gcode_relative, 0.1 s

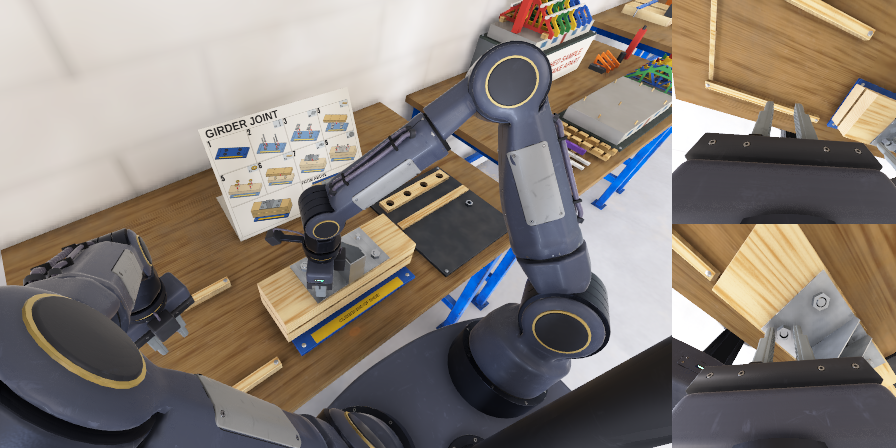R 370 38 111, 0 0 -100, 83 -56 0, 26. L 376 326 171, 0 0 -100, 35 -94 0, 29. Base. Camera 33 234 760, 54 -36 -76, -52 -85 3

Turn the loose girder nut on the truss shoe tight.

T1 G91 G1 X-0.3 Y-0.4 Z0.3 A-0.1 B0.1 C0.0 S0.1
